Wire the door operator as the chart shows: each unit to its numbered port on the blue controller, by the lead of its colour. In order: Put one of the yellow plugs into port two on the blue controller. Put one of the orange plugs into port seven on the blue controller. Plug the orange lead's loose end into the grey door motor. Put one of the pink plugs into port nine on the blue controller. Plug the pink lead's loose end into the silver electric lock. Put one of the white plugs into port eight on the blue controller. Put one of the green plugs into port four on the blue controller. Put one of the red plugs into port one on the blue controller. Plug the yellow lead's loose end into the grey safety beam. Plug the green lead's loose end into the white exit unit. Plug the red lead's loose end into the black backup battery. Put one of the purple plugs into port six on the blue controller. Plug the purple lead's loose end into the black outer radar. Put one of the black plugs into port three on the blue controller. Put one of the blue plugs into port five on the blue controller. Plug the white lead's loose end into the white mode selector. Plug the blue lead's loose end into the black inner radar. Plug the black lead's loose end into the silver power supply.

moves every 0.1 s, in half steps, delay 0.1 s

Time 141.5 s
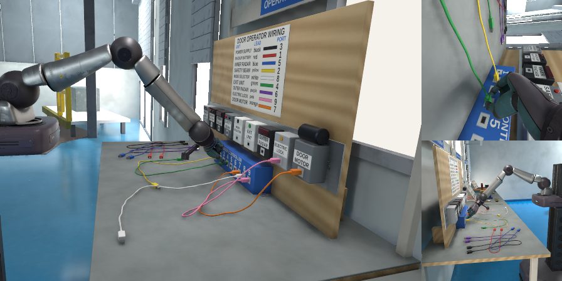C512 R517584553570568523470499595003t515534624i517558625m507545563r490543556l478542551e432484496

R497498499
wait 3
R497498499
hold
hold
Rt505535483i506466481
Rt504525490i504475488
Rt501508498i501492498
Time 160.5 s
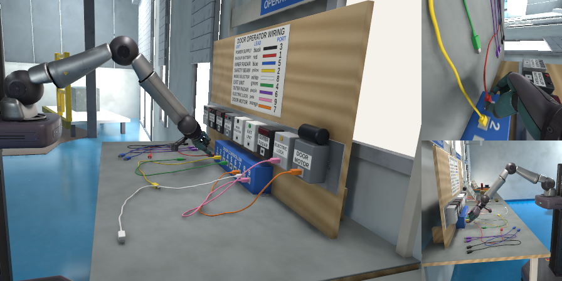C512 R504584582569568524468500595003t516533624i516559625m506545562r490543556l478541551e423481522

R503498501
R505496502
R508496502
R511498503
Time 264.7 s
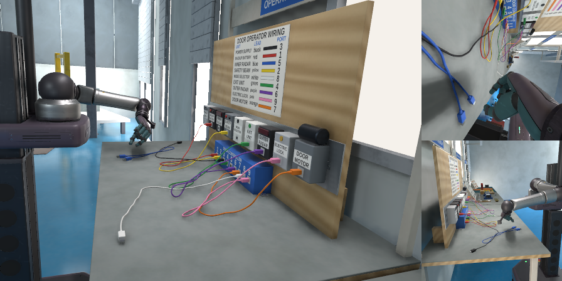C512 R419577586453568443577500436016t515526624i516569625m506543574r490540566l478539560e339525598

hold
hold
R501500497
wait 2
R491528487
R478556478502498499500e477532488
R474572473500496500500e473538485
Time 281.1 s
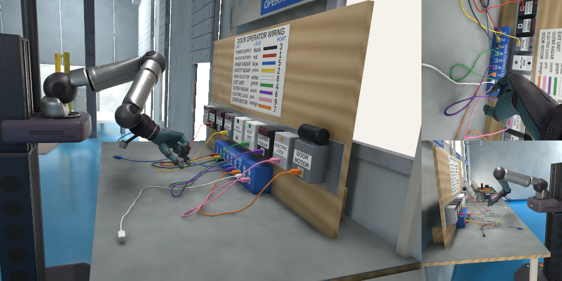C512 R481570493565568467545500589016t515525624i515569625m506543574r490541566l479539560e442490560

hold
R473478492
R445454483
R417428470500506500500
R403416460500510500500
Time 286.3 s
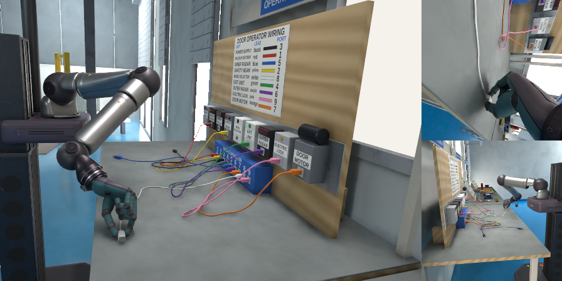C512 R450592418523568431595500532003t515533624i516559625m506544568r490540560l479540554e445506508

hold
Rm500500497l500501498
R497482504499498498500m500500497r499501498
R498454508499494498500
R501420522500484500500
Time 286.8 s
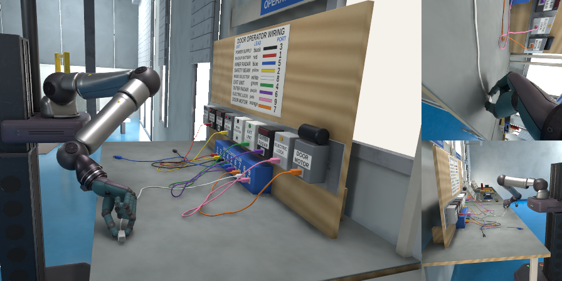C512 R450591418523568431595500532003t515533624i516559625m506544564r490542557l479541551e445505508

R503398542500472500500m500501499r500501499l500501499
R505388568500460500500
R511392590500454500500e496438546
R516402608500450500500e498444558
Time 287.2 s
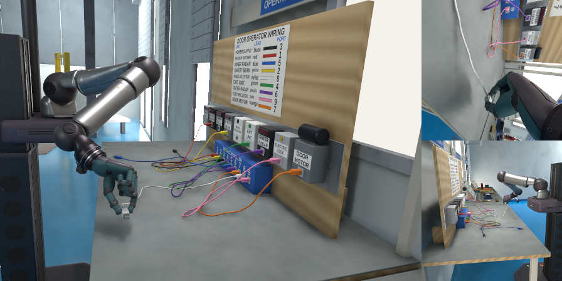C512 R451575426534568435588500547004t515533624i516559625m506545563r490543556l478542551e444494513

R521414621500450500500e497448568
R525424628502448499500e497452573
R530434632503448501500e491452576
R532442633503448501500e480434571
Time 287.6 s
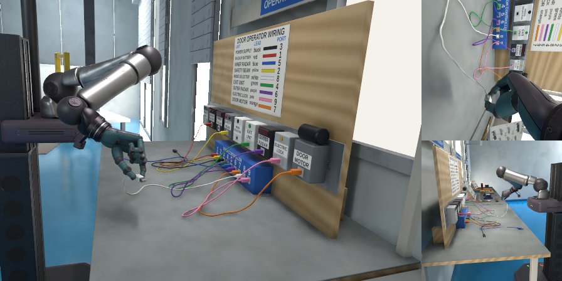C512 R456560446551568447572500570004t515533624i516559625m506545563r490543556l478542550e444485525

R536450635500450500500e465416569
R539456636500450500500e455410568
R542462639500448500500
R549466638503448501500e454434566
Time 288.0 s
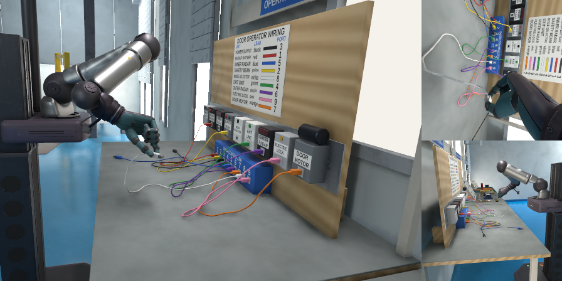C512 R462552468564568464549501587004t515533624i516559625m506545563r490543556l478542550e438472538

R553470637503448501500e455442564
R556474634502448499500
R559478632500448500500
R567482630500450500500
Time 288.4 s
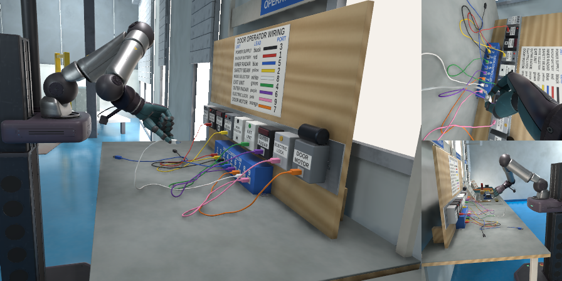C512 R472548492571568484521500598004t515533624i516559625m506545563r490543556l478542550e431464548

R572484627500450500500
R578488624502450499500
R585490620502450499500e502518537
R592496613500454500500t503516495
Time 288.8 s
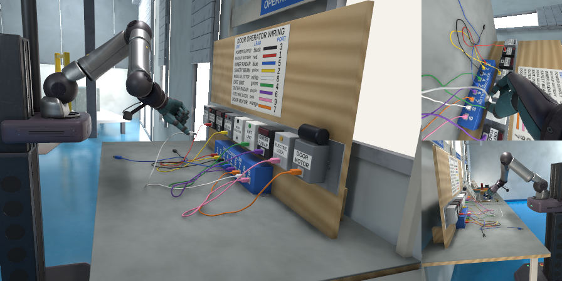C512 R485545514573568505493500600004t515533624i516559625m506545563r490543556l478542550e429464556

R601498609500462500500
R606502601502472499500
R611504589
R606506572
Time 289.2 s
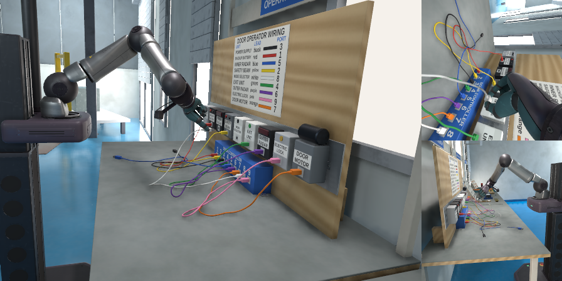C512 R502545532570569521471500596004t516533624i516559625m506545563r490543556l478542550e432470560

R596506554
R572506536
R541502516
R516500505
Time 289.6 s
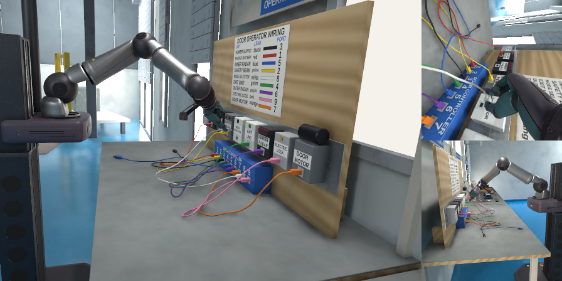C512 R517547542569569522470500595004t516533624i516559625m506545563r490543556l478542550e435474560

hold
hold
hold
hold
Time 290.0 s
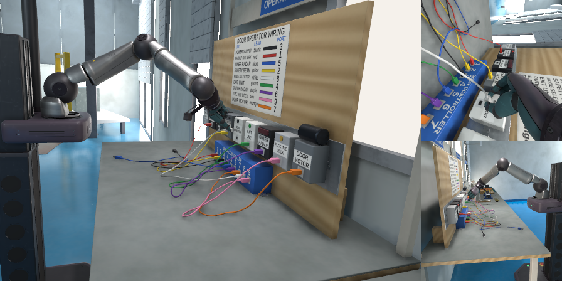C512 R518547542570568522470500595004t516533624i516559625m506545563r490543556l478542550e435474560

hold
R497498495
hold
hold
hold
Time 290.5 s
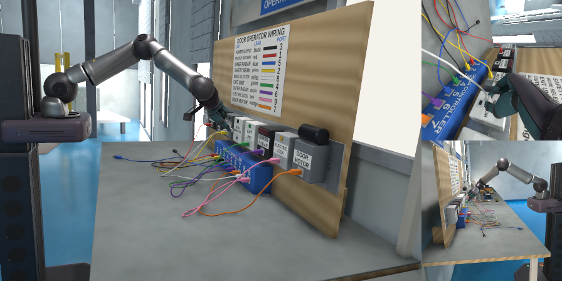C512 R518547542570568522470500596004t516533624i516559625m506545563r490543556l478542550e435474560

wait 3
R499520503501500502500e509518504
R500538504502500504500
R506548506
R508540507
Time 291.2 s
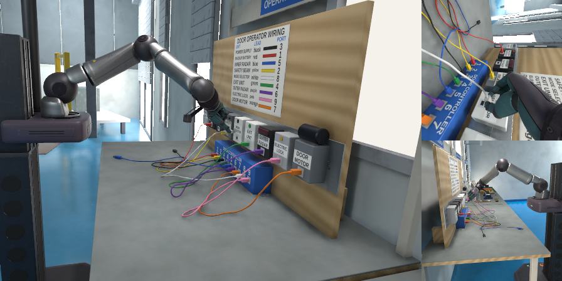C512 R518550542569569522470499595004t516533624i516559625m506545563r490543556l478542550e437478560

R507524505
hold
R500502500
hold
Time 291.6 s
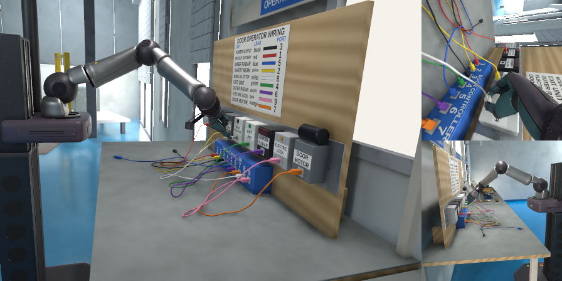C512 R520555543569569522470499595004t516533624i516559625m506545563r490543556l478542550e438480560

hold
R500498500
R503498501
R505498502
R510498501
R510498501
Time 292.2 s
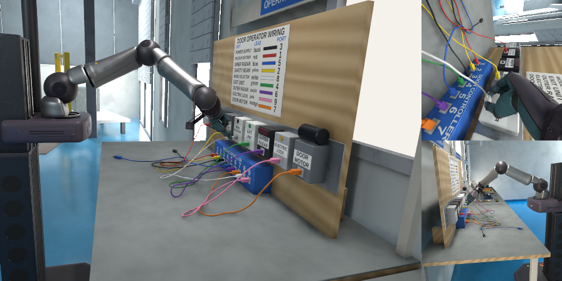C512 R521555543569569522470499595004t516533624i516559625m506545563r490543556l478542550e438480560

R513500502
R512500505
R511500503
hold
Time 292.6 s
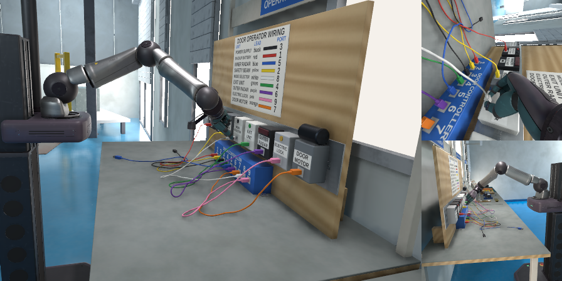C512 R522555544569569522470499595004t517533624i517559625m506545563r490543556l478542550e438481559

hold
hold
hold
R507498501t502520492i503481492l500500501
R514498501498498501500t503531486i505470485m500500501r500500501
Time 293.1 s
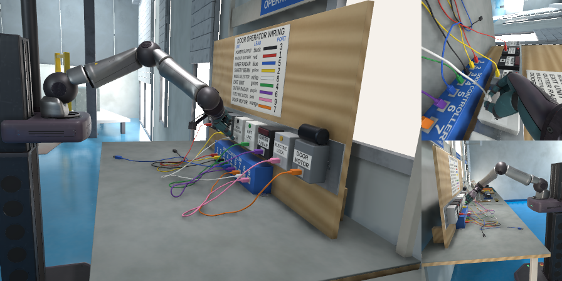C512 R523555544569569522470499595004t517534624i517559625m506545563r490543556l478542551e439481559

R519498501t503535483i505467482
R522498502i505466481
R524498503m500500499r500501499
R527500503
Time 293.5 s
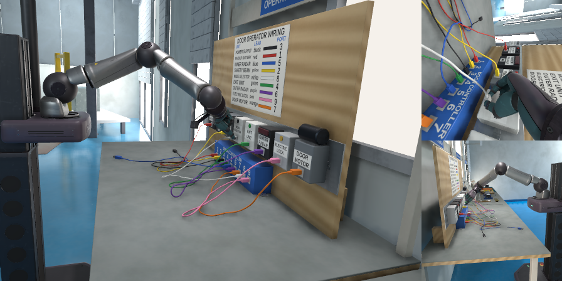C512 R525555544567570523469499595002t518535623i517559625m506545563r490543556l478542551e439482558

hold
hold
hold
R504500498
R490500494
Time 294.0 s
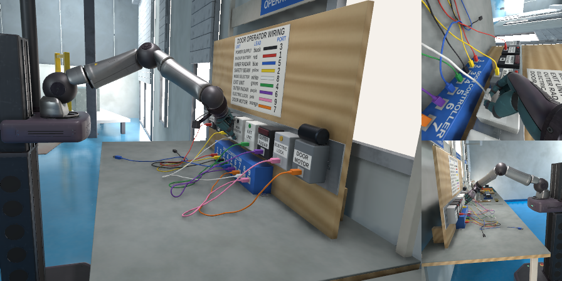C512 R525554544567571523469499595002t519535623i517559625m506545563r490543556l478542551e440483558

R488500495
hold
hold
hold
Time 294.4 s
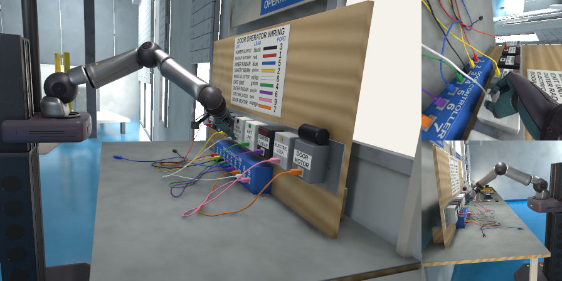C512 R524555544568570523469499595002t517535623i516559625m506545562r490543556l478542551e439481559

Rt503526489i505473487
Rt501509497i502490497
Rt500499500i500501500
Rt500497500i500503500
Rt500495500i499504500
Rt499491500i499507499m500499505r500498503l501498502
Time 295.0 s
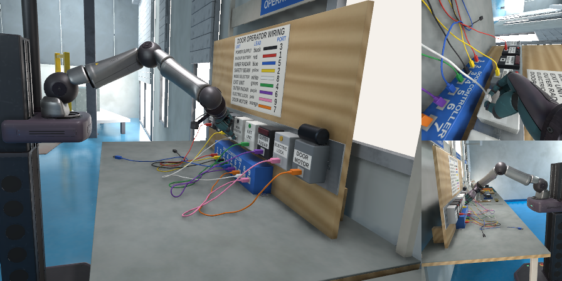C512 R524555543568570522470499595007t517533624i516563626m506545562r490543556l478542551e439481559

R497498499t499493500m500499504r500499503l500499502
Rt499496501i500503500m500499507r500498506l501498505
R492498498r500499503l500500504
R467490493m500501504l501500502
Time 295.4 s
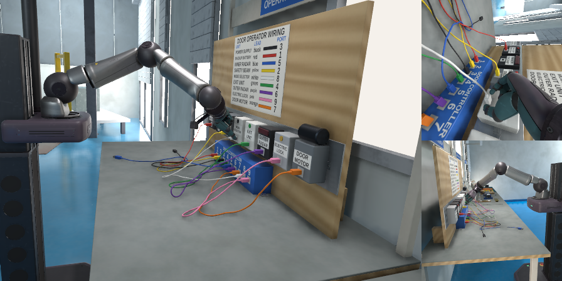C512 R524554543568570522470499595017t516525624i515569625m506544569r490541561l478540555e439481559

R434482488500498500500m500501503r500500502l500500502
R404478487500486500500m500500502
R385478490500470500500m500500502r500500502
R378484499500450500500m500500502r500500502l501500502e482462485
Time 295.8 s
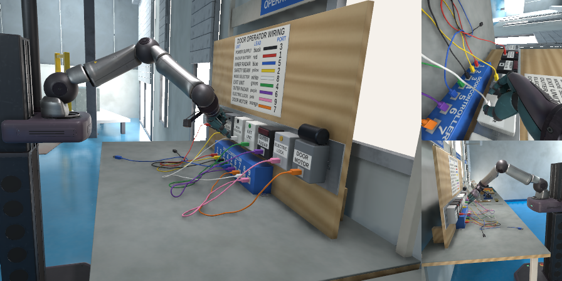C512 R513552542567570525466499594017t515525625i515569625m506544572r490541563l478540558e435475561

R377490504500438500500m500500502r500500502e483454461
R380494509500428500500e482446446
R381498516501426502500r500499501e483454452
R384500521501424502500r500499501
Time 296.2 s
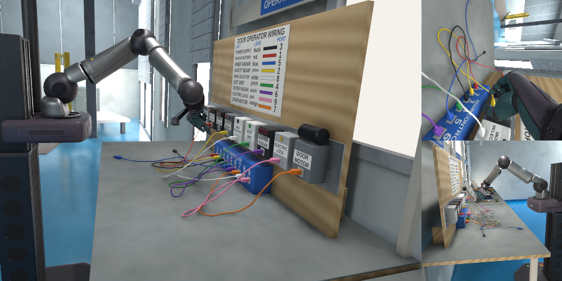C512 R492551544556569546436500577016t515525625i515569625m506544574r490541565l479540559e432467554

R385504527501424502500
R388508532501422502500
R387512535500422500500
R389516539500424500500
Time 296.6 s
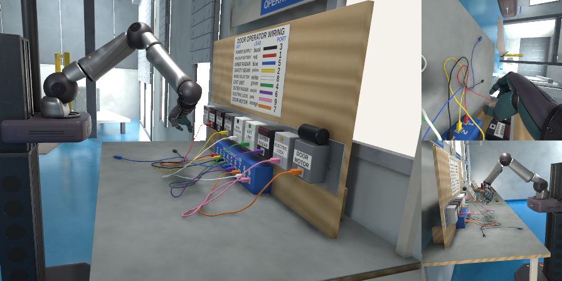C512 R473552549531569565410500544016t515525625i515569625m506544574r490540566l479540559e429465556

R390518540501424502500
R392520544501424502500
R393522546501424502500
R395524549500424500500
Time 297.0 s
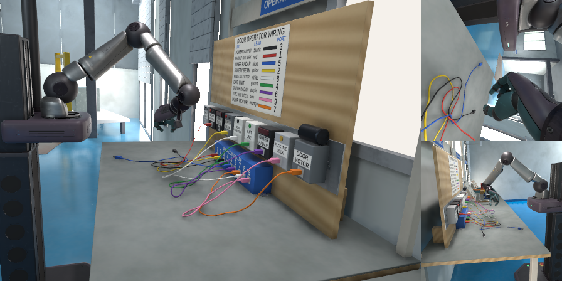C512 R454555556502569572400500503016t515525625i515569625m506544574r490540566l479540559e425463564

R396528551500424500500
R398532552500424500500
R399536553501424502500e448500572
R400538555499424503500
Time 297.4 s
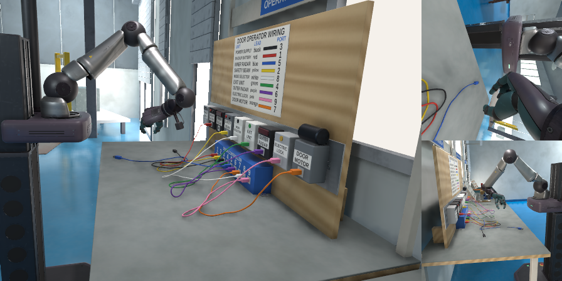C512 R435560565472569567408500461016t515525625i515569625m506544574r490540566l479540559e417461575

R402544554498424501500
R406550554500426500500
R412556551500428500500
R428564544501438502500
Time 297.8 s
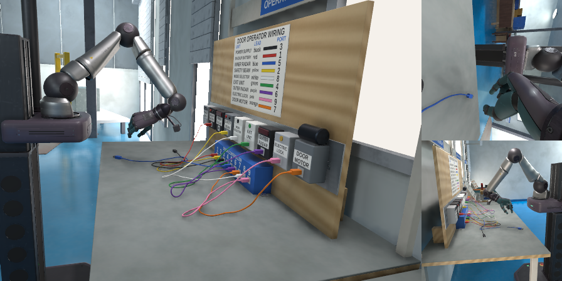C512 R418567574446568549433500426016t515525625i515569625m506544574r490540566l479540559e408462586

R445566533500450500500
R467550518500468500500
hold
hold
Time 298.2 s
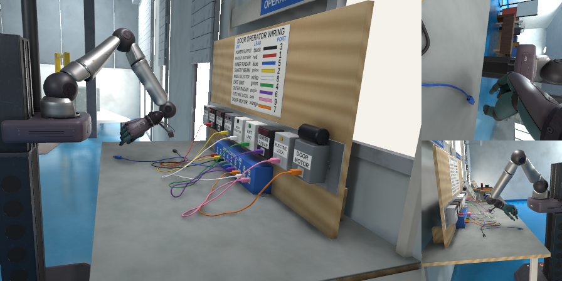C512 R409577579434568532456499410016t515525625i515569625m506544574r490540566l479540559e404467594

hold
hold
R485526506
R471554514
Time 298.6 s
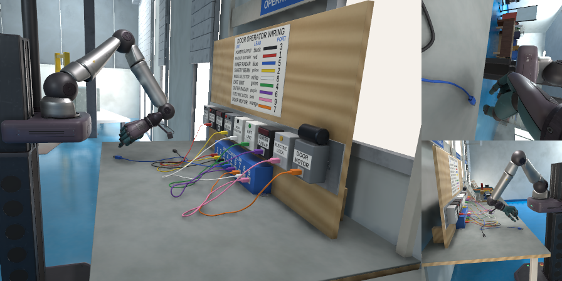C512 R409578579434568531457499410016t515525625i515569625m506544574r490540566l479540559e404468594

R466570517
R469566515500502500500
R482550508
R489536504
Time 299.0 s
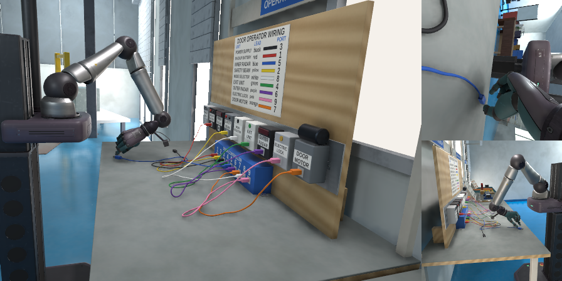C512 R404589582434568531456499410016t515525625i515569625m506544574r490540566l479540559e406475598

R496520500
R497510499502500499500
hold
hold
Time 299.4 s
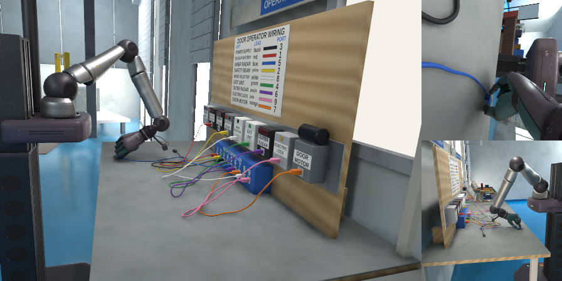C512 R403592582434568532456500410016t515525625i515569625m506544574r490540566l479540559e407477599

hold
Rt500506500i500495500
hold
Rt500506500i500495500
Rt499505500i500495500
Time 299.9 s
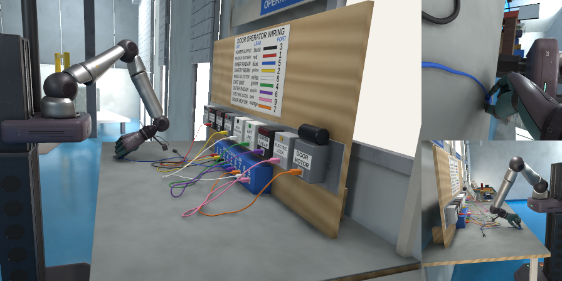C512 R403592582434568532456500410008t516531625i516564626m506544574r490540566l479540559e407477599

Rt499505500i500495500
Rt499505500i500494500
Rt501504499i501496499
Rt502510496i502490496m500500498r500501498l500500498
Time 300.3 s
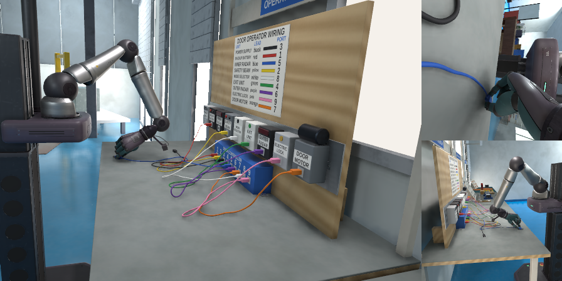C512 R403592582434568532456500410004t515533625i515561626m506544574r490540566l479540559e407477599

Rt502516494i503484494m500500497r500500497
Rt502518494i503483494m500500497r500500497l500500497
Rm500500497r500500497
Rm500500497r500500497l501501498
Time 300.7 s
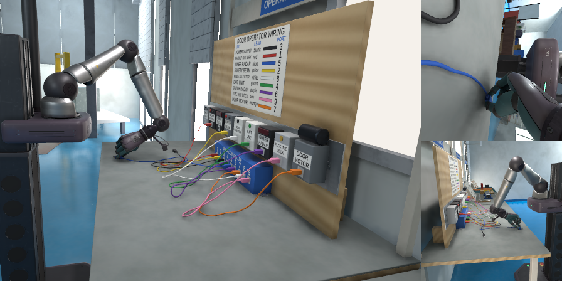C512 R403592582434568532456500410003t515535624i517560626m506544571r490540562l479540556e407477599

Rm500500497r500500497l501501498
Rm500500497r500500497l500501498
hold
Ri501483493m500500497r500501497l500500498
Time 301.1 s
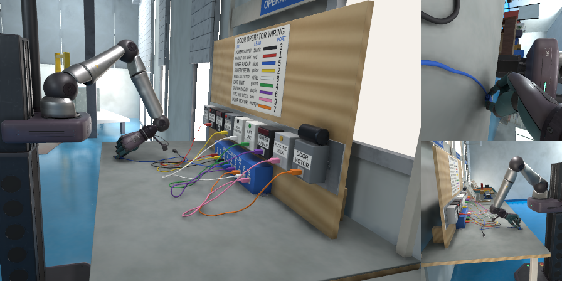C512 R403592582434568532456500410002t515535624i517560626m506544567r490540559l479541554e407477599

hold
R501484497500504500500m500500497l500501498
R504456498500512500500e491470487
R511432496500528500500i503484494m500501498r499501499l500501499
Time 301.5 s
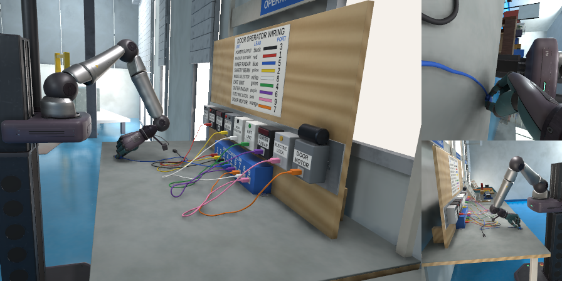C512 R404590582435568533454500411003t515535624i516560625m506544564r491541557l478542552e406475598

R519418494500546500500
R532416492500560500500
R544418492500568500500
R553422496500572500500
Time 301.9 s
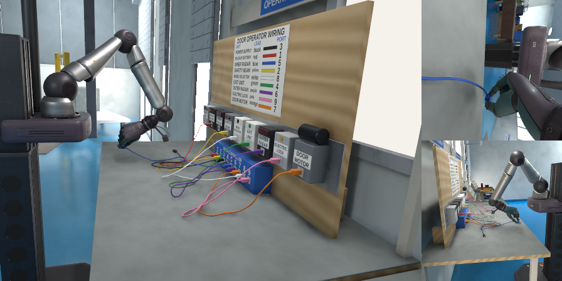C512 R409576582448569551430500429003t515535624i516560625m506545563r490542556l478542551e407465589

R560428497503574501500
R565434498503576501500
R570440498502576499500
R572446499500574500500e506472458
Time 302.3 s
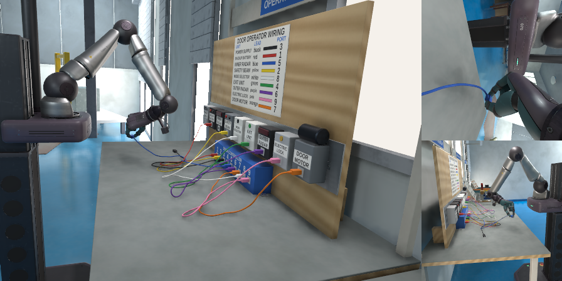C512 R421565583474569568406500465003t515535624i516560625m506545563r490542556l478542551e409458579

R575450500500574500500e502476462
R579454502502574499500e498478467
R582458503502574499500
R583460505502574499500
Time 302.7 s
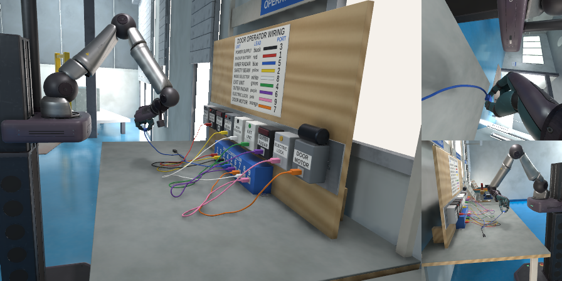C512 R435557584505569572400500507003t515535624i516560625m506545563r490542556l478542551e409454573

R584464506502576499500
R584466508502576499500
R583470509502576499500
R585472510500574500500
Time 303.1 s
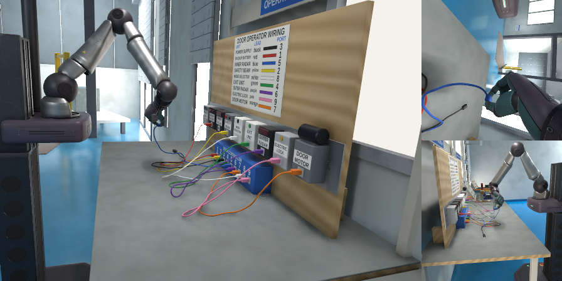C512 R450552585535569564412500548003t515535624i516560625m506545563r490542556l478542551e406450570

R586474512500574500500
R588478515500574500500e466482505
R589480517501576497500e463484511
R592484518501572497500t503517494r500501499e468490517
